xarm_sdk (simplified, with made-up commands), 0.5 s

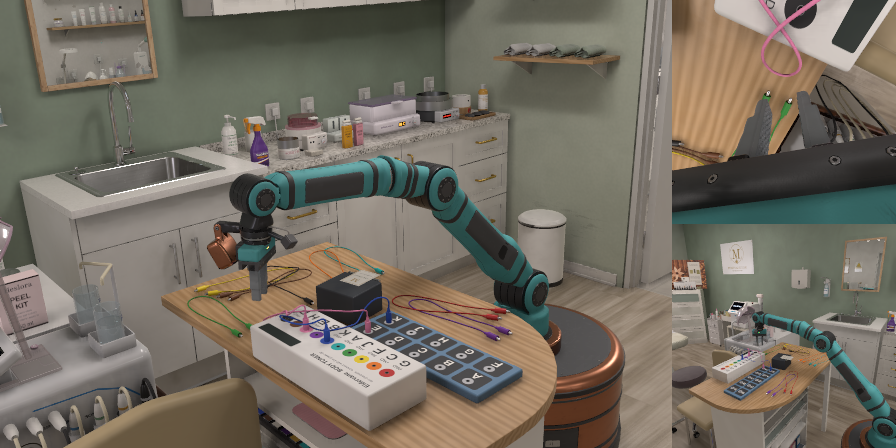R 1021 -92 120, 3 -3 -100, 86 51 1, 28. Base. Camera 1858 1048 740, -65 -69 -32, -71 70 -6
arm.set_servo_cartesian([1020.8, -92.0, 120.3, 179.3, 2.2, 120.9])
arm.set_gripper_position(213)
base.move(0.0, 0.0, 0.0)

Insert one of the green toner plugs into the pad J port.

arm.set_servo_cartesian([1046.8, -160.4, 83.1, 179.8, -18.4, 88.2])
base.move(-0.1, 0.1, 0.0)
